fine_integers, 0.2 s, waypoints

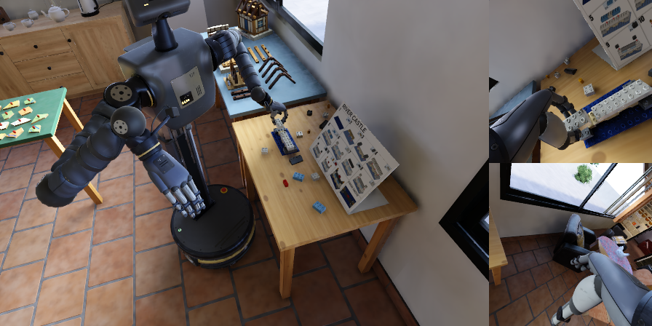R 468 -319 499, 0 0 -100, 100 0 0, 96, tips 15 -12 123, 21 106 124, 4 106 125, -13 107 122, -28 104 102. L 181 460 85, 0 0 -100, -52 -86 0, 27, tips 16 -23 125, 24 -65 126, 6 -65 125, -10 -43 56, -22 -41 51. Base. Camera 911 -512 1075, -50 47 -73, 74 66 -8
46828,-31863,49934,-22213,-22214,-20,9600,1493,-1204,12306,2111,10565,12424,394,10633,12532,-1255,10669,12163,-2814,10436,10223,18093,46006,8477,-30248,8388,-14,2675,1574,-2315,12451,2355,-6481,12570,577,-6499,12524,-1041,-4257,5572,-2179,-4133,5101,0,0,0

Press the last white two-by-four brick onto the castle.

46831,-31803,49919,-22207,-22221,0,9600,1492,-1200,12307,2112,10562,12425,393,10631,12533,-1256,10666,12164,-2815,10434,10224,19032,46484,7765,-30019,9178,-14,1264,1613,-3825,12078,2313,-5662,12346,621,-5817,12319,-972,-4213,5595,-2133,-4129,5095,4,1,-1
